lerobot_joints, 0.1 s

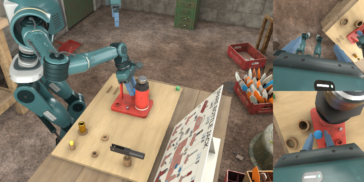R joints 87 73 -98 115 -114 74 -105, 450 -366 72, 28 -15 -95, -48 -88 0, 35. L joints 120 4 -98 82 -60 89 -105, 413 -54 287, 0 0 -100, 0 -100 0, 110. Torso joints 399. Base. Camera 296 -1338 828, 14 78 -61, 99 -17 0
{"right_j1.pos": 86.5, "right_j2.pos": 72.7, "right_j3.pos": -98.4, "right_j4.pos": 114.6, "right_j5.pos": -114.2, "right_j6.pos": 74.4, "right_j7.pos": -104.6, "right_grip.pos": 32, "left_j1.pos": 120.0, "left_j2.pos": 4.2, "left_j3.pos": -97.8, "left_j4.pos": 81.7, "left_j5.pos": -59.6, "left_j6.pos": 89.5, "left_j7.pos": -104.7, "left_grip.pos": 100, "t1.pos": 399.2, "forward.pos": 0.0, "left.pos": 0.0, "turn_left.pos": 0.0}

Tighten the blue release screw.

{"right_j1.pos": 86.0, "right_j2.pos": 76.2, "right_j3.pos": -97.9, "right_j4.pos": 114.5, "right_j5.pos": -110.9, "right_j6.pos": 68.0, "right_j7.pos": -126.5, "right_grip.pos": 32, "left_j1.pos": 120.0, "left_j2.pos": 4.2, "left_j3.pos": -97.8, "left_j4.pos": 81.7, "left_j5.pos": -59.6, "left_j6.pos": 89.5, "left_j7.pos": -104.7, "left_grip.pos": 100, "t1.pos": 399.2, "forward.pos": 0.0, "left.pos": 0.1, "turn_left.pos": 0.0}
